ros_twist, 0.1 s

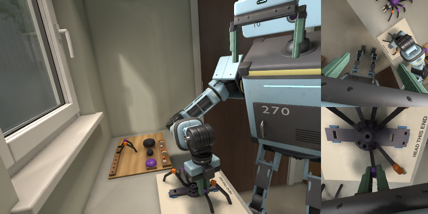R 460 -189 835, 0 1 -100, -91 42 0, 11. L 431 -33 1272, 0 0 -100, 0 -100 0, 110. Base. Camera 888 70 1290, -69 -68 -27, -67 73 -12

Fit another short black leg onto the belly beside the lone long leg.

right_twist: {linear: {x: 0.000, y: 0.000, z: -0.012}, angular: {x: 0.00, y: 0.00, z: 0.00}}
right_gripper: {position: 0.006}
left_twist: {linear: {x: 0.000, y: 0.000, z: 0.000}, angular: {x: 0.00, y: 0.00, z: 0.00}}
left_gripper: {position: 0.110}
cmd_vel: {linear: {x: 0.000, y: 0.000}, angular: {z: 0.00}}
